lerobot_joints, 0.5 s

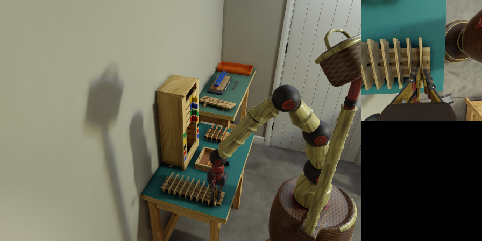R joints -34 14 19 115 0 33 107, 420 258 40, -1 -1 -100, -96 -29 1, 6. Torso joints 70. Base. Camera -131 1192 1268, 53 -64 -56, -78 -62 -3
{"j1.pos": -33.5, "j2.pos": 13.6, "j3.pos": 18.9, "j4.pos": 114.9, "j5.pos": -0.3, "j6.pos": 32.9, "j7.pos": 106.9, "grip.pos": 4, "t1.pos": 70.1, "forward.pos": 0.0, "left.pos": 0.0, "turn_left.pos": 0.0}

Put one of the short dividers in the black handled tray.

{"j1.pos": -32.4, "j2.pos": 10.6, "j3.pos": 16.9, "j4.pos": 115.1, "j5.pos": -0.3, "j6.pos": 37.6, "j7.pos": 103.2, "grip.pos": 0, "t1.pos": 70.1, "forward.pos": -0.2, "left.pos": 0.2, "turn_left.pos": 0.0}
